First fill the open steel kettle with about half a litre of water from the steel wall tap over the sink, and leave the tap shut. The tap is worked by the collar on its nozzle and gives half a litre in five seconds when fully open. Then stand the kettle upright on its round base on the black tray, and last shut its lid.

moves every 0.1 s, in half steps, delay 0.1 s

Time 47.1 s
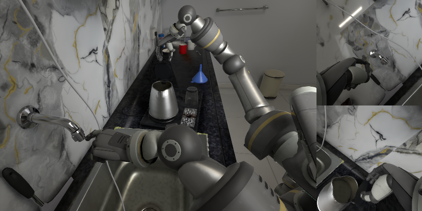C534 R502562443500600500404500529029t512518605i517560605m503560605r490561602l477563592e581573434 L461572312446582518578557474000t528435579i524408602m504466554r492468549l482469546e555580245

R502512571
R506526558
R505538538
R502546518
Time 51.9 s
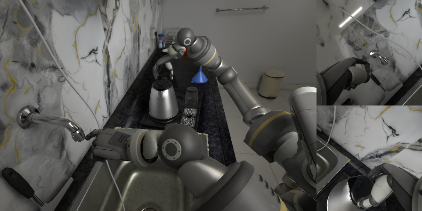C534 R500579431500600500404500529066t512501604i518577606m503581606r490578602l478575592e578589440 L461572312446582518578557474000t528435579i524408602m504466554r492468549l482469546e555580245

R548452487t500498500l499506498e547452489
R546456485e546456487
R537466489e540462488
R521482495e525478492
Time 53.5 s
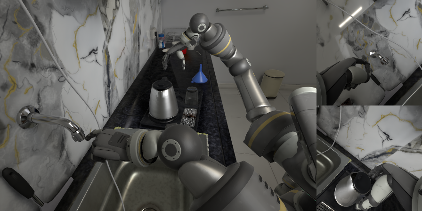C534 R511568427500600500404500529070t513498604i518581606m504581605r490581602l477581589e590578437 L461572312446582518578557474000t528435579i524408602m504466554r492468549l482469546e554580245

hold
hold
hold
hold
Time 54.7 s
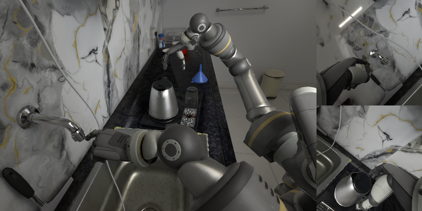C534 R511568427500600500404500529070t513498604i518581606m504581605r490581602l477581589e590578437 L461572312446582518578557474000t528435579i524408602m504466554r492468549l482469546e554580245

done
